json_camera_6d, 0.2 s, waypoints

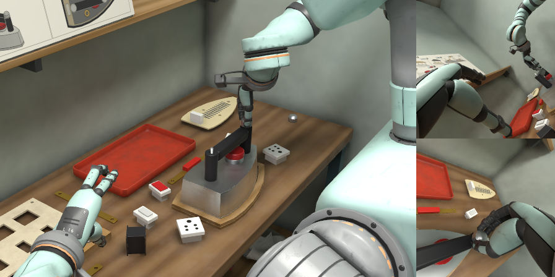R 76 -40 1121, -2 87 49, -6 -49 87, 16, tips 13 25 104, 20 52 105, 6 54 105. L -148 100 808, 16 6 99, -12 99 -4, 81, tips 13 10 103, 18 -89 104, 3 -90 105. Base. Camera 650, 3 -87 -49
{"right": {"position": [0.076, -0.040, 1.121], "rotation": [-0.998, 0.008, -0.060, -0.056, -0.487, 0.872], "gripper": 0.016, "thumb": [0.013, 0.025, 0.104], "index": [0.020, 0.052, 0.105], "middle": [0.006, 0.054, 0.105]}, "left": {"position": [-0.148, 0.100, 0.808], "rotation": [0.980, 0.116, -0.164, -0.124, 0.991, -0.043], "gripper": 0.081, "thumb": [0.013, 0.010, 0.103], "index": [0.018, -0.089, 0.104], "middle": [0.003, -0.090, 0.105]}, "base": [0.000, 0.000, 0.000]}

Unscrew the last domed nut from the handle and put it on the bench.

{"right": {"position": [0.077, -0.040, 1.120], "rotation": [-0.850, 0.240, -0.468, -0.526, -0.425, 0.737], "gripper": 0.001, "thumb": [0.011, 0.038, 0.099], "index": [0.019, 0.046, 0.103], "middle": [0.005, 0.046, 0.102]}, "left": {"position": [-0.148, 0.100, 0.808], "rotation": [0.980, 0.116, -0.163, -0.124, 0.991, -0.044], "gripper": 0.081, "thumb": [0.013, 0.010, 0.103], "index": [0.018, -0.089, 0.104], "middle": [0.003, -0.090, 0.105]}, "base": [0.000, 0.000, 0.000]}
